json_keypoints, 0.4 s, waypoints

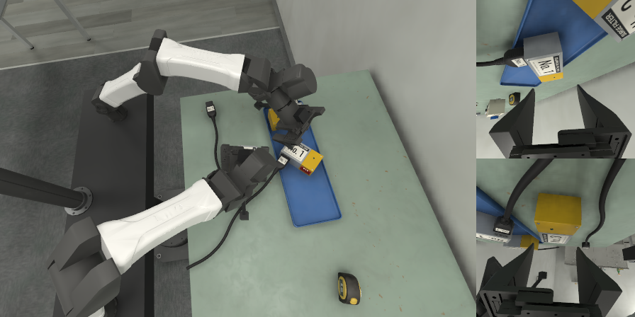R 482 23 83, 17 73 -67, -97 23 0, 75. L 648 79 113, 52 -46 -72, 72 68 9, 75. Camera 461 -201 723, 0 37 -93, 99 -14 -5
{"right": {"points": [461.1, -63.6, 162.6, 527.9, 12.7, 82.7, 435.4, 34.2, 82.5]}, "left": {"points": [585.1, 133.4, 198.9, 682.5, 110.9, 117.3, 613.7, 46.1, 108.3]}}

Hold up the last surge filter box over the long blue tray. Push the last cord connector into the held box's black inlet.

{"left": {"points": [529.4, 185.5, 243.6, 603.6, 181.2, 142.0, 543.1, 137.4, 128.1]}}
